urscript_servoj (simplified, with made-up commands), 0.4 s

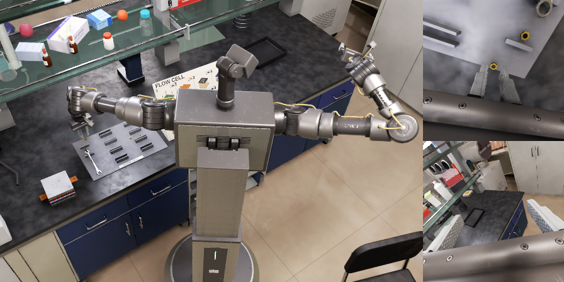R joints 61 113 -19 139 -61 -16 -28, 404 -540 644, 93 -22 -29, -28 -94 -18, 110. L joints 59 63 -98 47 -54 13 120, 406 698 45, 0 0 -100, -66 75 0, 21. Torso joints 925. Base. Camera -1045 56 1710, 65 -1 -76, 3 -100 3
right: servoj([1.0617, 1.9772, -0.3397, 2.4324, -1.0679, -0.2785, -0.4934])
right: rq_move(0)
left: servoj([1.0363, 1.1047, -1.7188, 0.8156, -0.9351, 0.2328, 2.0945])
left: rq_move(206)
set_torso([0.925])
set_base([0.000, 0.000, 0.0000])

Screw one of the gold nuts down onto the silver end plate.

right: servoj([1.0625, 1.9774, -0.3403, 2.4324, -1.0677, -0.2783, -0.4936])
left: servoj([0.9866, 1.0473, -1.7230, 0.7177, -0.8942, 0.2736, 2.0848])
set_base([0.000, 0.000, -0.0004])
